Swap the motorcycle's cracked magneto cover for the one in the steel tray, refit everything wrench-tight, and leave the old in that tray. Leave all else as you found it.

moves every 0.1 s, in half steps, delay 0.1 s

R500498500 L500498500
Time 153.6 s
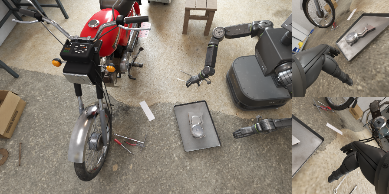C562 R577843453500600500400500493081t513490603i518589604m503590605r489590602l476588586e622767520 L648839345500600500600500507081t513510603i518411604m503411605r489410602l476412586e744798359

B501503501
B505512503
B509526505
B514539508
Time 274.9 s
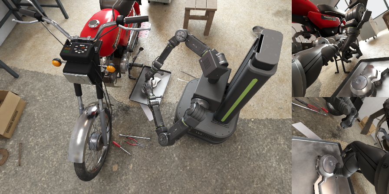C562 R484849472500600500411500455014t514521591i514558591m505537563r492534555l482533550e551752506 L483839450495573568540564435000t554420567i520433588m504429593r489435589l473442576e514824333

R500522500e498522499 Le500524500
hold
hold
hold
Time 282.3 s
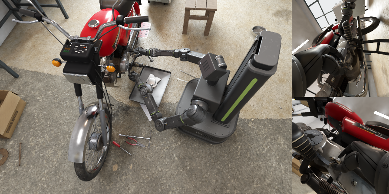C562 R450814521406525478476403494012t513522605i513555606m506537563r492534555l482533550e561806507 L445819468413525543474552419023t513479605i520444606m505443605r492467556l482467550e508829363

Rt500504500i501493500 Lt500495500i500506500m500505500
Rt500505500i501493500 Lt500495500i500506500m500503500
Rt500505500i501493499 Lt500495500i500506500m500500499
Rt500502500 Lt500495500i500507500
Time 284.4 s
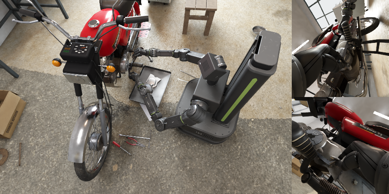C562 R450815521405524478477403494000t513531603i514541604m506538553r492535548l482535543e561806507 L445820468414524544473552419000t513466603i519461604m505447605r492466548l482466543e508829363

R510494498 L511492496i495517490r499499499
hold
hold
Rt504536473i512455456r500501500 Lt507473479i494518489m499520488r500499499
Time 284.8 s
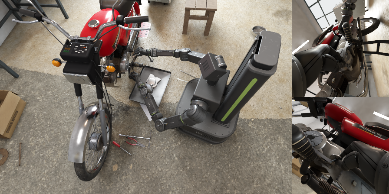C562 R451814520405524478477403494000t515535602i514544605m506538553r491535547l482535543e563806508 L447819468414524544473552419000t512455598i519462603m505452604r491465548l482465543e508829363

Rt503533476i513453454 Lt507473477i494519488m499520488
hold
Lm499521486r500499500
Li493519488
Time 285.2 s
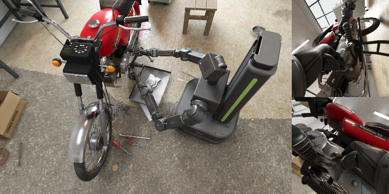C562 R451814520406524478476403494000t515537601i514546605m506538553r491536547l482535543e563806508 L447819468414525544474552419000t513450596i519464603m505454604r492464547l482465543e508829363

hold
R501498498500500500500 L500498500
Rt503532476i513453453 Li493519487m499522485
Lt506476479i494519486
Lt506476480i494518486m499520486
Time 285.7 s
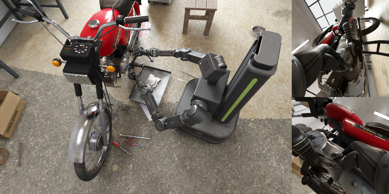C562 R451814520406524478477403494000t515537601i514546605m506538553r491536547l482535543e563806509 L447819468414525544474552419000t513450596i519464603m504455604r492464547l482465543e508829363

Rt502532477i513452452 Lt505476480i495517486
Lt505477482i496516487m499519487r500500499l500499499
L503498497t503483489i498512490m499516490r500499498
R504500501 L504498495t501489495i500508493m499513493l500499498
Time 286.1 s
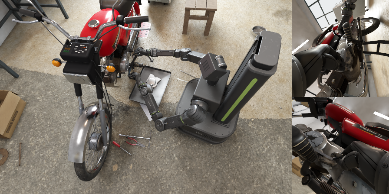C562 R451814520406524478477403494000t515538601i514546605m506538553r491536547l482535543e563806509 L447819469414525544474552419000t513449596i518466600m504455603r492464547l482465543e508829363

R506500500t502531478 Lt499496500i501505495m500509495r500499498
L503498497t498503504i504501497m499506497l500499499
Lt497509505i506499500m499501500r499499498l499499499
R502500501 Lt497514505i508496502m500499501r499499500l500500501
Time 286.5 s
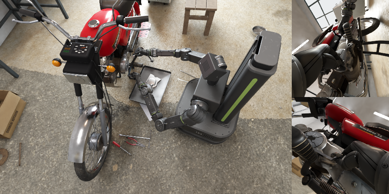C562 R451814520406524478477403494000t514537601i514546605m506538553r491536547l482535543e564807509 L447819468414525544474552419000t511451599i517464599m504454605r492463545l481464541e509829363

Ri513452451 Lr500501502l501502502
Lt495513504r500501504l501502504
Rt501530479 Li503500500r500502504
Lt498494498i500506498m500507496r500501504l501501503
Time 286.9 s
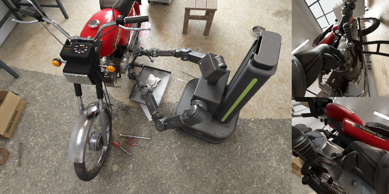C562 R452814520406524478476403494000t514538601i514547605m506538553r491536547l482535543e564807509 L447819468414525544474552419000t512457602i522459601m504453606r492464547l482465543e509829363

Lt502478487i496512495m500514491r500500502
Ri513452450 Lt502482490i496509498m500511494r500499499l500500499
Lt502487492m499510495r500500498l500500499
Lt502499498i503500500m498505496r500501500l500500501
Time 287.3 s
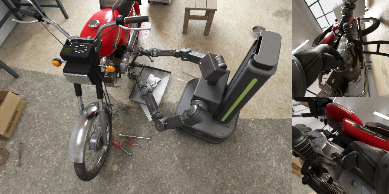C562 R452814520406524478476403494000t514538601i514547605m506538553r491536547l482535543e564807509 L447819468414525544474552419000t511455602i518461602m507452606r492465550l482466545e509830363

Lt500518503i503484503m501493499r500500503
Rt501529480i513451449 Lt500528504i502476503m501486500r500502505l500501505
Li501480503m501486501r500500504
Lt500519502i500487501
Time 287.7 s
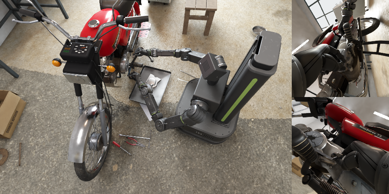C562 R452814520406524478476403494000t514538601i514547605m506538553r491536547l482535543e564807509 L447819468414525544474552419004t512466603i522452604m504447604r492465552l482466547e509830363

Lt500507500i498494500r500500502
Lt501502500i498497501l501500501
hold
Lr500500501
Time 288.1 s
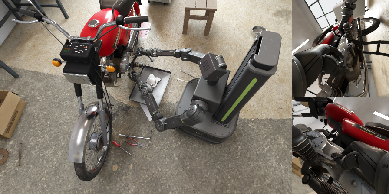C562 R451814520405524478477403494000t514538601i514547605m506538553r491536547l482535543e564807509 L447819468414525544474552419032t512483605i521439605m505438605r492466554l482467549e509830363

hold
Rt501529481i513451448 Le490490494
Le478480489
Le469472484
Le466468484
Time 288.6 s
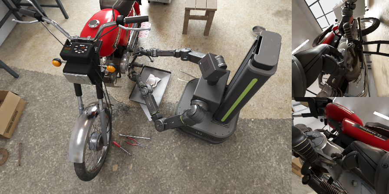C562 R451814520405524478477403494000t513538601i514547605m506538553r491536547l482535543e564807509 L447819468414525544474552419032t513483605i520438606m505438605r492466556l482467550e507828362

L500500500501500498500e468468485
L498496499507498492500
L496494499513496485500
L493492496520494477500
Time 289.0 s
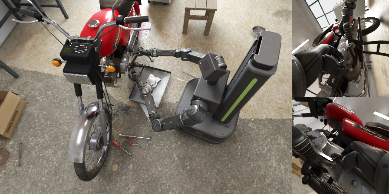C562 R452814520405524478477403494000t513537602i514546605m506538553r491536547l482535543e564807509 L447819468414525544475553419032t513483605i520438606m505438605r492466556l482467550e502823359

Rt502531479i513452449 L490492496525492471500
L488492495528492468500
L488490495529490470500
L490490496529490470500
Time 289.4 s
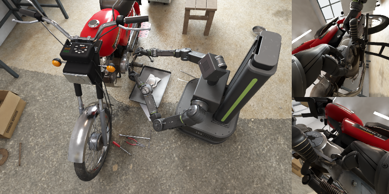C562 R452814520405524478477403494000t513536602i514546604m506538553r491536547l482535543e564807509 L446818468416532544487566426032t513483605i520438606m505438605r492466556l482467550e505826362

L490490496528490471500
L490492496522492474500
L493494496517494480500
hold
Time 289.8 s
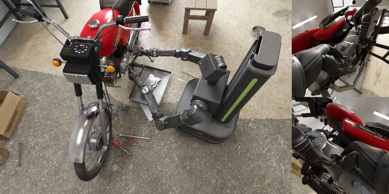C562 R452814520405524478477403494000t513536602i514546604m506538553r491536547l482535543e564807509 L444817467420539545503578438032t513483605i520438606m505438605r492466556l482467550e510830365

hold
Ri513452450
hold
hold
Le493494496
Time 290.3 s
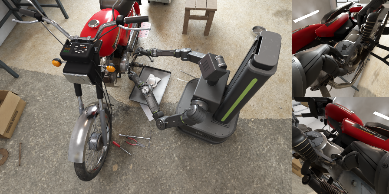C562 R452814520405524478477403494000t513536602i514546605m506538553r491536547l482535543e564807509 L444817467421541546508580441032t513483605i520438606m505438605r492466556l482467550e511831366

Le481484489
L500498500e469474481
Lt500497500i500503500m500502500e463466478
L504500498503498505500t500496499
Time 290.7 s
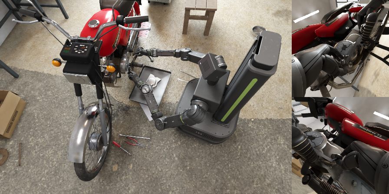C562 R452814520405524478477403494000t513536602i514546605m506538553r491536547l482535543e564807509 L444817467421541546508580441032t513483605i520438606m505438605r492466556l482467550e508829365

L508502499504494514500t500490498i499505499m500504499r500500499l500500499e510508504
L516506500506490524500t500499500i500501500m500502500r500501500l500501500
Ri513452449 L518508500506488532500r500501500l500501500e548538524
L518510500506488532500r500500501l500500501e543534521
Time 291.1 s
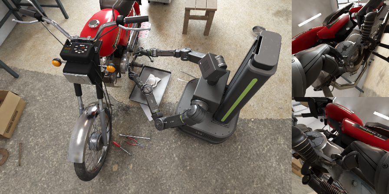C562 R452814520406524478477403494000t513536602i514546604m506538553r491536547l482535543e564807509 L445817467416533544503582443023t513477604i520442605m505441605r492467555l482467550e508829364

L517508499506490527500e527520515
L511504499505492518500r500499500l500499500e513510509
hold
hold
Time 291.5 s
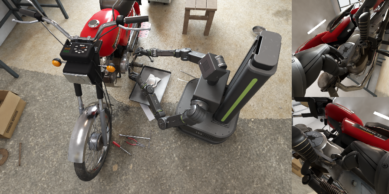C562 R452814520405524478477403494000t513536602i514546604m506538553r491536547l482535543e564807509 L447818467410519540494584446026t513480605i520441606m505441605r492466556l482467550e514833367

hold
hold
Lt500495500i500506500m500505500
Rt503531479i513452449 Lt500494500
Li500506500m500505500
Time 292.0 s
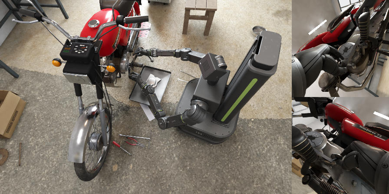C562 R452814520405524478477403494000t513536602i514546604m506538553r491536547l482535543e564807509 L447818467410518539493584446022t513478605i520444606m505444605r492466556l482467550e514833368

Lt500495500i500507500m500505500
Lt500495500i500506500m500505500
Lt500495500i500507500m500505500
Lt500500499i500507500m500505500
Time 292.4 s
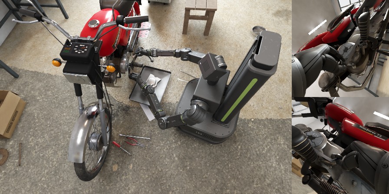C562 R452814520406524478476403494000t513536602i514546604m506538553r491536547l482535543e564807509 L447818467410518539493584446010t513473605i520451606m505450605r492466556l482467550e514833368

Lt500500499i500502499
Lt501490497i499505498m500503498l500500499
Ri513452450 Lt502481495i498506497m499505497r500500497l500500498
Lt502476492i497510496m499507496l501500498
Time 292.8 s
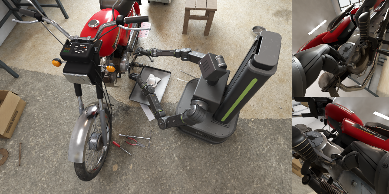C562 R452814520406524478476403494000t513536602i514546604m506538553r491536547l482535543e564807509 L447818467410518539493584446007t513473605i521454606m506452605r492466555l482467550e514833368

Lt502479492m499509495l501500498
Li497511495m500510495r500500498l501500498
Lr500500498
Lr500500498l500500498
hold
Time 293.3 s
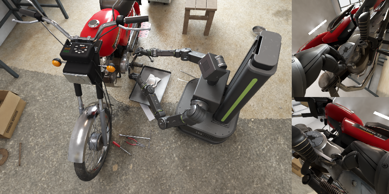C562 R452814520406524478476403494000t513536602i514546604m506538553r491536547l482535543e564807509 L447818467410518539493584446005t513470605i521454606m505451605r492466551l482467546e514833367

Li497511496r500500498l500500498
hold
Lt501482493i497510496r500500498l500499498
Ri513452449 Lt501486495i497508497m499508496r500499498
hold
R504496498 L501496498l500499499
R505492497 L504492495r499499499
R507488492 L504488493
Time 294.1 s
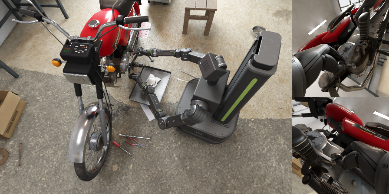C562 R452814520406524478476403494000t513536602i514546604m506538553r491536547l482535543e564807509 L447818467410518539493584446005t512471605i520454606m504452605r492465548l482465543e514833368

R506482490 L504482490
R505474488 L503474487t502484494i498509496r500499499
R505466486 L505466486
R510452482i513452450 L512454484m500508496
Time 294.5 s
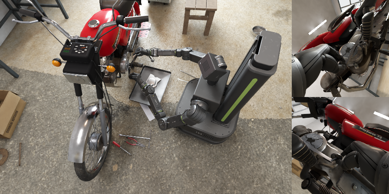C562 R452811519406524478476403494000t513536602i514546604m506538553r491536547l482535543e567807511 L448815465410518539493584446005t512471605i520454606m504452605r491464547l482465543e514834366

R519442482 L517442483t502483494
R528448480500500500500 L526444480497502500500t502482493i498510496m500509495
R534466476498500499500 L531458477496502499500t502480492i498511496m500510495
R543482469494500498500 L540470469494502498500
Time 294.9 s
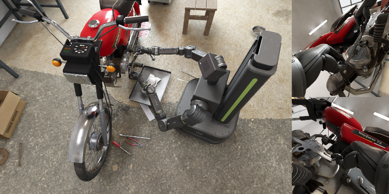C562 R456803516406525478476403495000t513536602i514546604m506538553r491536547l482535543e572806515 L451807462410519540493583445005t512470604i520454606m504452605r492464547l482465543e514834364

R553490464493502496500 L549474463493502496500
R561490458491502495500 L554474457491502495500
R562490456491502495500 L557474457491502495500e480480440
R556490461491500495500 L548476460491502495500e481480449
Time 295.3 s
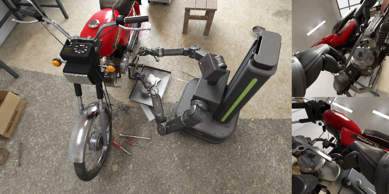C562 R463802511406526479474404499000t513536602i514546604m506538553r491536547l482535543e583810517 L458803457411522540494581442005t512470604i520454606m505452605r492464547l482465543e512833356

R545492467493500496500 L539480468493502496500e485482460
R527494478 L524486479
Ri513452450
hold
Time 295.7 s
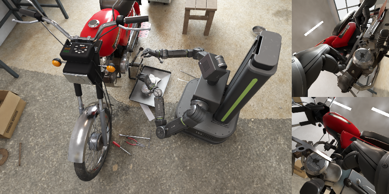C562 R471801505406528478471404503000t513536602i514546604m506538553r491536547l482535543e592815516 L465800451412526540496579439005t512470604i520454606m505452605r492464547l482465543e510830348

L501498498
L501498498500500500500
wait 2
R511506491500502494500 L505504491498502493500
R520516477496504489500 L510512479496504486500
R532530464494506479500 L516520466494506479500
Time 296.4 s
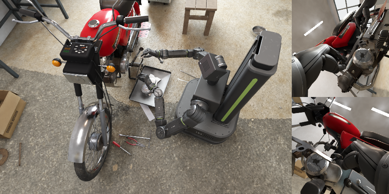C562 R472801504407528478470405503000t513536602i514546604m506538553r491536547l482535543e592815516 L466800451412527540496579438005t512470604i520454606m505452605r492464547l482465543e509829348

R537538455491508474500 L518528458491508474500
R541540451491508471500 L520532453491510471500
R542542449491510468500i513452450 L520534453489510470500
R542542449491510468500 L520536453491510468500
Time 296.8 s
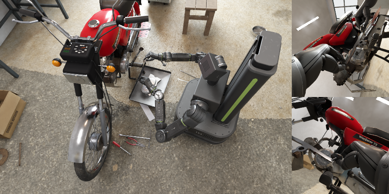C562 R477807498410540480458410509000t513536602i514546604m506538553r491536547l482535543e599825509 L469805445419541542504576435005t512470604i520454606m505452605r492464547l482465543e509827339

R541542451491510468500 L518536455489510467500
R538542454489510470500 L516536458489510467500
R534544455489508470500 L513538461488508468500
R529546461489508470500 L509540465489508470500
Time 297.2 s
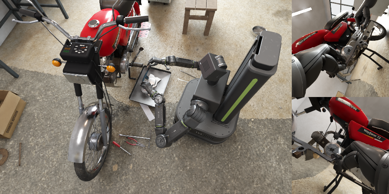C562 R484814490417553483444419516000t513536602i514546604m506538553r491536547l482535543e603836496 L472811438429555544513571431005t512470604i520454606m505452605r492464547l482465543e508821329

R525548466491506468500 L507544471488508468500
R517550475488506468500 L502546480488506468500
R511554481488504468500 L496548486487504470500
R506556487488504468500 L494550492487504470500
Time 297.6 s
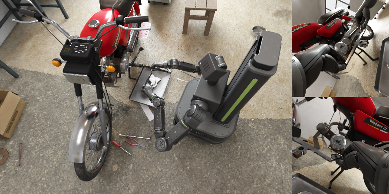C562 R489824483429568483430433525000t513536602i514546604m506538553r491536547l482535543e605841488 L474820432445572543523562425005t512470604i520454606m505452605r492464547l482465543e508816322

R505558488488502468500i513452449 L491552495485504468500
R502560491485504468500 L490552496485504468500e480474501
R502560491485504468500 L490554496485504468500e479476503
R502560491485504468500 L487554497485504468500e481478507
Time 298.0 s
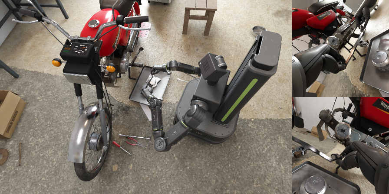C562 R491835481442579478420449531000t513536602i514546604m506538553r491536547l482535543e603842486 L473829431460584537532551420005t512470604i520454606m505452605r492464547l482465543e505813322

R501560493488502468500e483498504 L487556497485504468500e481484510
R501560493488502468500e480496504 L486556498487504470500e482486514
R500560494487502470500e479498503 L487558499487504470500e483488517
R500550494488504474500e480500498 L489550498488502474500t501481492i497511495e484490515
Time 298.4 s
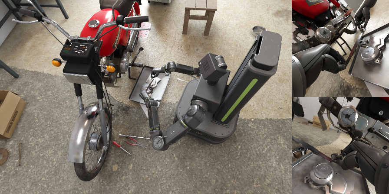C562 R491846480457586473412468536000t513536602i514546604m506538553r491536547l482535543e601842485 L472839430478592531538537416005t512470604i520454606m505452605r492464547l482465543e502809323

R500538494492502479500i513452449 L490538499492502479500
R500522497495502488500 L494520500495502488500
hold
R500500500 L500500500498500499500
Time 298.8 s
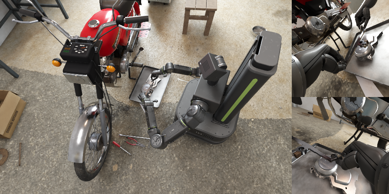C562 R491853479468589468410482539000t513536602i514546604m506538553r491536547l482535543e598842485 L470847430491596526542527413005t512470604i520454606m505452605r492464547l482465543e500808325

hold
hold
hold
Re501496508
Ri513452449e503490521
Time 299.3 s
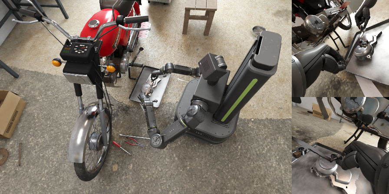C562 R491854479469589468410483539000t513536602i514546604m506538553r491536547l482535543e598842485 L470848430491596525542527413005t512470604i520454606m505452605r492464547l482465543e500808325

hold
hold
hold
hold
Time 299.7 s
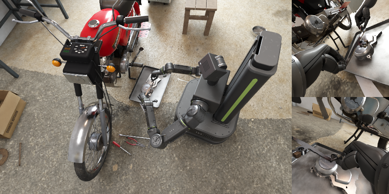C562 R491854479469589468410483540000t513536602i514546604m506538553r491536547l482535543e598841487 L470848430491596525542527413005t512470604i520454606m505452605r492464547l482465543e500808325

B500500502
B501501508
B502503516
Ri513452449 B503505525
B504506534
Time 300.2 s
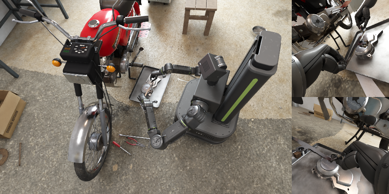C562 R489854476469589467409483538000t513536602i514546604m506538553r491536547l482535543e596841487 L469848427491596525544527414005t512470604i520454606m505452605r492464547l482465543e501808323

B506507542
B507509549
B507511556
Lt501481493m500511494 B507512562
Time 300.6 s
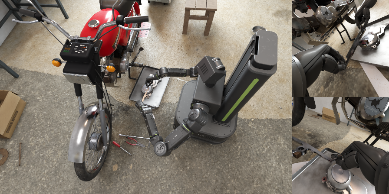C562 R478854462473589464405483527000t513536602i514546604m506538553r491536547l482535543e582841485 L464848410488596524553527420005t512470604i520454606m505452605r492464547l482465543e507808311

B508512568
B509513573
Ri513452449 B510514578
B510515581
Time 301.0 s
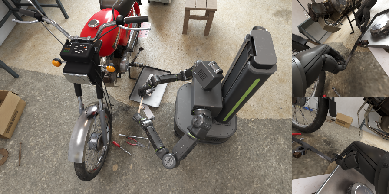C562 R463854434481589460402483508000t513536602i514546604m506538553r491536547l482535543e561841477 L459848381484596521567527431005t512471605i520454606m505452605r492464547l482465543e520808292

B510516584
B510516586
B510516588
B511516588
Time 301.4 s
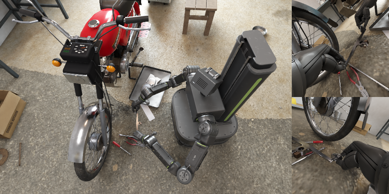C562 R452854397491589456403483485000t513536602i514546604m506538553r491536547l482535543e537841461 L461848344479596517582527449005t512471605i520454605m505452605r492464547l482465543e542808272

B511516587
B510516585
Ri513452449 B509515583
B509515580
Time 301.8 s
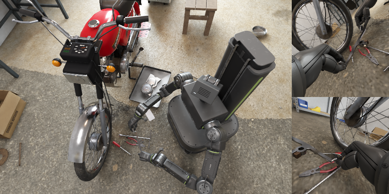C562 R450854361501589455408483464000t513536602i514546604m506538553r491536547l482535543e517841440 L470848311476596512591527468005t512471605i520454605m505452605r492464547l482465543e568808257

B510514576
B509513572
B508512566
B507511560
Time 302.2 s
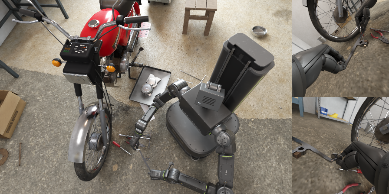C562 R458854321512590457420483442000t513536602i514546604m506538553r491536547l482535543e504841417 L489848278474596506596527492005t512471605i520454605m505452605r492464547l482465543e594808250

B507510553
B506508547
Ri513452449 B505507539
B504505531
